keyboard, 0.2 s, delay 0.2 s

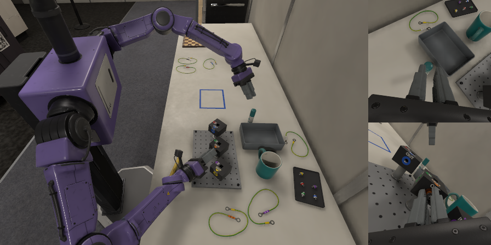R 94 675 452, 75 1 66, 42 -78 -47, 11. L 298 588 714, 44 76 -47, -74 1 -67, 17. Base. Camera 756, -2 73 68, 100 3 0

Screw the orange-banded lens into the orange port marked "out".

R> i18 j16 x3
